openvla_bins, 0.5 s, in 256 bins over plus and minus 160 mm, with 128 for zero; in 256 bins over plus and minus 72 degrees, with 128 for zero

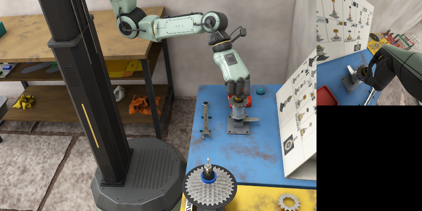R 276 -34 1129, 16 80 59, 26 54 -80, 2, tips 20 40 128, 24 69 131, 8 54 76, -13 51 67. Base. Camera 1679, -14 -77 -62

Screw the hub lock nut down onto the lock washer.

127 127 130 138 184 173 0 128 128 128 128 128 128 128 128 128 128 128 128 128 128 128
